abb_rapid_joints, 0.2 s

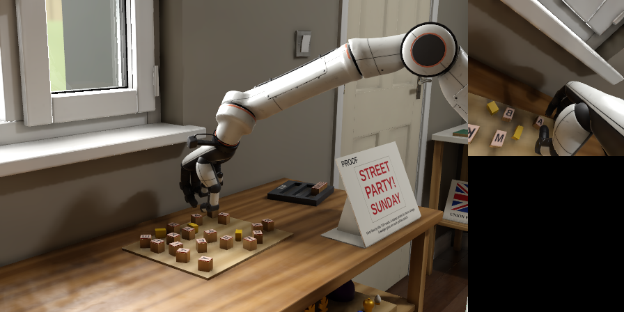R joints -5 37 79 -46 44 46, 812 10 794, -1 -1 -100, 87 -49 0, 12, tips 24 42 155, 25 90 156, 9 62 105, -14 57 94, -30 56 84. Torso joints 349. Base. Camera 178 1162 1218, 42 -88 -21, -90 -43 1
MoveAbsJ [-5.4,36.5,79.4,-46.3,43.9,45.9], vmax, fine, tool0;
g_MoveTo 12.3;
Set_thumb [24.3,42.4,154.9];
Set_index [24.6,90.4,156.4];
Set_middle [9.2,61.6,105.1];
Set_ring [-13.9,56.9,93.7];
Set_little [-30.3,55.9,84.4];
Set_torso [349.4];
Set_base [0.0,0.0,0.0];

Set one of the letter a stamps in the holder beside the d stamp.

MoveAbsJ [-5.6,37.2,79.2,-46.3,43.5,47.0], vmax, fine, tool0;
g_MoveTo 11.9;
Set_thumb [23.9,42.8,154.9];
Set_index [24.4,90.7,157.1];
Set_middle [9.1,61.7,105.3];
Set_ring [-14.0,56.9,93.6];
Set_little [-30.2,55.9,84.1];
Set_base [0.0,-0.1,0.0];
